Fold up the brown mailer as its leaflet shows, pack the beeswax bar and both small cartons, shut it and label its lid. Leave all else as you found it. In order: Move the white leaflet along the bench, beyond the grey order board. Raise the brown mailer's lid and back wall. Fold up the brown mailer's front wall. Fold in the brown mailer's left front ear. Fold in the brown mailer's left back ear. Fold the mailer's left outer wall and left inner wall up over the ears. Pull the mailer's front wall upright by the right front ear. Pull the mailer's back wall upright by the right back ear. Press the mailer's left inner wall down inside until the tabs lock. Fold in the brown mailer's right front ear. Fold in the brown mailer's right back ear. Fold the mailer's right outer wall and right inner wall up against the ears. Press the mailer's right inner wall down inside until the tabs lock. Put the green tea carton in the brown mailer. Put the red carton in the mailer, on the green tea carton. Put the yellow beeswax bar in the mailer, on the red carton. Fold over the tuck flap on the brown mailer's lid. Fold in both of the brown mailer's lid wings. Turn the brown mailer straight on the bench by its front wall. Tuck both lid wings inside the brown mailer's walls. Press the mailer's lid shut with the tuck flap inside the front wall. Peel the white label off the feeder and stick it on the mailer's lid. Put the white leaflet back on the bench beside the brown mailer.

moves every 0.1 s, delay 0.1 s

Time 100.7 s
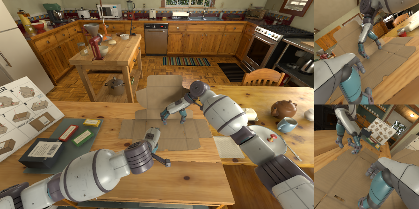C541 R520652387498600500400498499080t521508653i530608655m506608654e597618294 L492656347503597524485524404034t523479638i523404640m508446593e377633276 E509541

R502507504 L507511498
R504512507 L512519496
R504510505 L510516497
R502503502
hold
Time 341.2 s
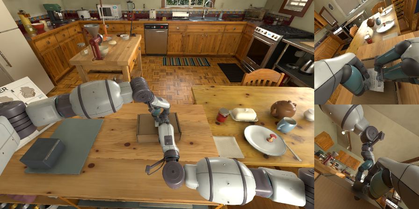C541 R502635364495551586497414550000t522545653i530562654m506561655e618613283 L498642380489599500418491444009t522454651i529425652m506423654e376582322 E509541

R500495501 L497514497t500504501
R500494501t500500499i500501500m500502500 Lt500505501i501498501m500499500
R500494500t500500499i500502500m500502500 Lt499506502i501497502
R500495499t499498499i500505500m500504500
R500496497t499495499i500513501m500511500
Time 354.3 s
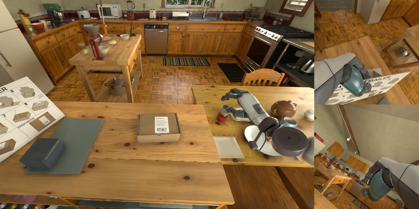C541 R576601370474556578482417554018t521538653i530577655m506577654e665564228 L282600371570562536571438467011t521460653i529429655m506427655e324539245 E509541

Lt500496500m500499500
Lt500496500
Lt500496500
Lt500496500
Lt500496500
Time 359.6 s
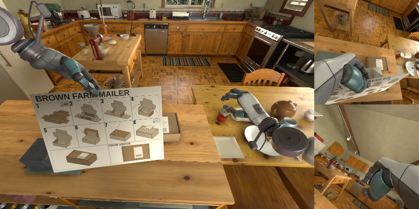C541 R576601370474556578482417554018t521538653i530577655m506577654e665564228 L446568342568562461512439422000t521450652i529433654m505430654e329548267 E509541

L543515490499507499500
L535524492499506499500t505474489m501508497
L528531493499505499500
L524537494500504499500
L522539493500503500500
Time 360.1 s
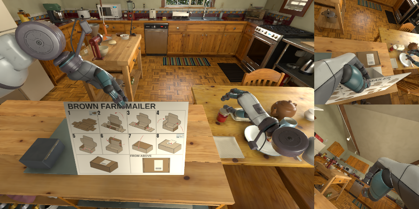C541 R575601370474556578482417554018t521538653i530577655m506577654e664564228 L467578336563562452501438422000t521450652i529433654m506429654e337558284 E509541

L519537494500503500500
L515533496
L509526498500501500500
L503518499
L500509500e499499498
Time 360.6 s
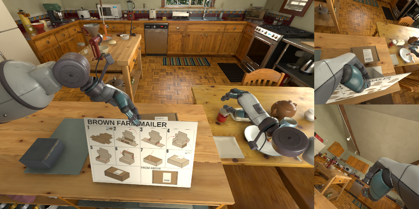C541 R575601370474556578482417554018t521538653i530577655m506577654e664564228 L476595334560562449497438422000t521450653i530433654m506429654e340566288 E509541

hold
hold
hold
L500500500t503480492i500514494m501506497
L500500500t501493498i500505498m500502499
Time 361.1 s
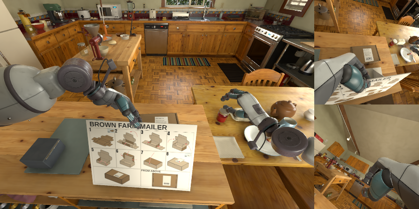C541 R576601371474556578482417554018t521538653i530577655m506577654e664564229 L476599334560562449497438421000t521450653i530433654m506430654e340566288 E509541

Lt500501500i499500500m500499500
Li499499500
Li500499500m500499500
Lt500500499m500499500
Lt500502500i500497500m500497500
Lt500508500i500492500m500493500
Lt500512500i500487499m500489500
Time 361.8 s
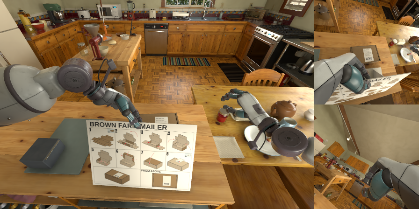C541 R576601371474556578482417554018t521538653i530577655m506577654e664564229 L476599334560562449497438422004t521453652i530430655m506427654e340566288 E509541

Lt500513500i500484499m500490500
Lt500511501i500484499m500489500
Li500494501m500492500
Li500501501m500495500
Lt500501500m500501500
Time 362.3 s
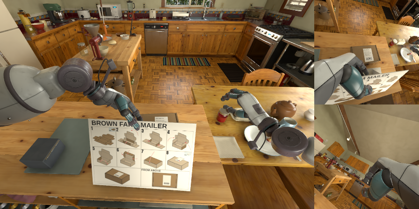C541 R576601371474556578482417554018t521538653i530577655m506577654e664564229 L476599334560562449497438422038t521469653i530410654m506411654e340566288 E509541

L500501500i500503500m500504500
Lm500505500
hold
hold
hold
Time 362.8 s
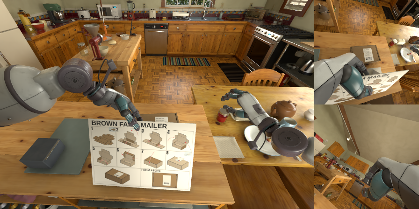C541 R576601371474556578482417554018t521538653i530577655m506577654e665564229 L476599334560562449497438422035t521469653i530414654m506414654e340567288 E509541

L500501500
hold
L500501499
hold
L499501500
hold
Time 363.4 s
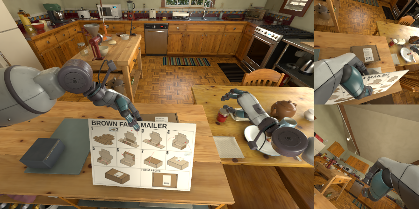C541 R576601371474556578482417554018t521538653i530577655m506577654e665564229 L476599334560562449497438422035t521469653i530414654m506414654e340567288 E509541

L500501500
hold
hold
hold
L500501500
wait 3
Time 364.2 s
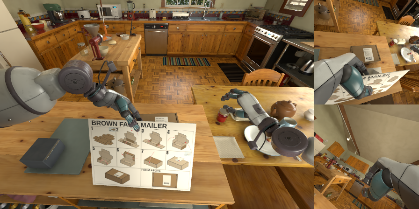C541 R576601371474556578482417554018t521538653i530577655m506577654e665564229 L476600334560562449497438422035t521469653i530414654m506414654e340567288 E509541

L500501499
hold
hold
L499498501
L500487508
L500475515
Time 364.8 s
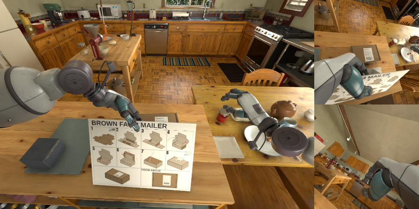C541 R576601371474556578482417554018t521538653i530577655m506577654e665564229 L476600334560562449497438422035t521469653i530414654m506414654e340567288 E509541

L501469518
L499469518
L490472517
L479476515
L469479512
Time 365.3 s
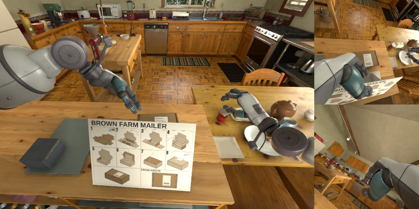C541 R575601371474556578482417554018t521538653i530577655m506577654e664564228 L473585343560562449498438422035t521469653i530414654m506414654e343564293 E509541

L461483511
L458484511
L461486511
L476491507
hold
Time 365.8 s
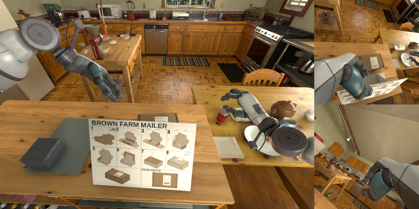C541 R576601371474556578482417553018t521538653i530577655m506577654e665564229 L456576349560562449497438422035t521469653i530414654m506414654e336558283 E509541

hold
hold
L500500500
hold
L499500500
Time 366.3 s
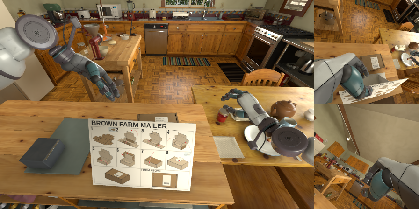C541 R576601371474556578482417554018t521538653i530577655m506577654e664564229 L453576349560562449497438422035t521469653i530414654m506414654e335557282 E509541

L499500500
hold
hold
hold
hold
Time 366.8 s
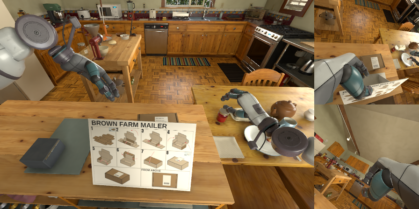C541 R576601371474556578482417554018t521538653i530577655m506577654e664564229 L453576349560562449497438422035t521469653i530414654m506414654e335557282 E509541

hold
hold
hold
hold
hold
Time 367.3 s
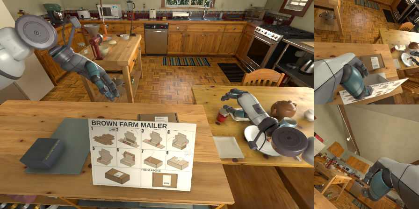C541 R576601371474556578482417554018t521538653i530577655m506577654e665564229 L453576349560562449497438422035t521469653i530414654m506414654e335557282 E509541

done
